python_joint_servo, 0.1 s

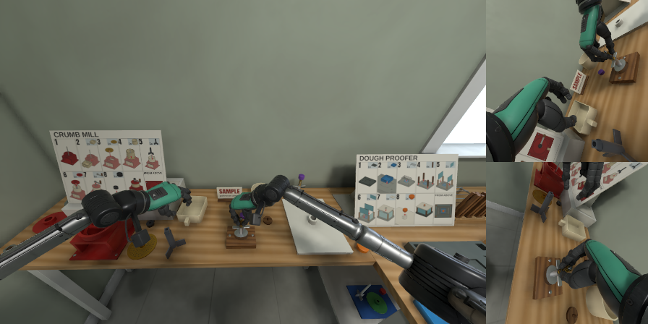R joints 51 31 -60 97 59 -60 -9, 485 0 106, 3 0 -100, 48 88 1, 4, tips 15 36 124, 24 53 125, 6 58 125, -10 41 61, -22 40 55. L joints 17 64 -25 123 53 -40 -5, 488 202 178, 39 -2 -92, -66 69 -29, 35, tips 15 -22 124, 24 -72 125, 6 -72 126, -10 -40 66, -22 -39 59. Torso joints 319. Base. Camera 115 -1 596, 84 -1 -54, -1 -100 0
right.servo_j([0.881, 0.536, -1.047, 1.689, 1.029, -1.054, -0.158])
right.gripper.move(0.004)
right.move_thumb(0.015, 0.036, 0.124)
right.move_index(0.024, 0.053, 0.125)
right.move_middle(0.006, 0.058, 0.125)
right.move_ring(-0.010, 0.041, 0.061)
right.move_little(-0.022, 0.040, 0.055)
left.servo_j([0.292, 1.123, -0.435, 2.139, 0.919, -0.701, -0.083])
left.gripper.move(0.035)
left.move_thumb(0.015, -0.022, 0.124)
left.move_index(0.024, -0.072, 0.125)
left.move_middle(0.006, -0.072, 0.126)
left.move_ring(-0.010, -0.040, 0.066)
left.move_little(-0.022, -0.039, 0.059)
torso.move(0.319)
base.move(0.000, 0.000, 0.000)

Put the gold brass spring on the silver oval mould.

right.servo_j([0.873, 0.532, -1.051, 1.677, 1.024, -1.041, -0.166])
right.gripper.move(0.001)
right.move_thumb(0.015, 0.037, 0.124)
right.move_index(0.024, 0.052, 0.125)
right.move_middle(0.006, 0.057, 0.125)
right.move_ring(-0.010, 0.041, 0.060)
right.move_little(-0.021, 0.040, 0.055)
left.servo_j([0.293, 1.122, -0.436, 2.137, 0.920, -0.701, -0.084])
left.move_index(0.024, -0.071, 0.125)
left.move_middle(0.006, -0.071, 0.126)
left.move_ring(-0.010, -0.041, 0.066)
left.move_little(-0.021, -0.039, 0.059)
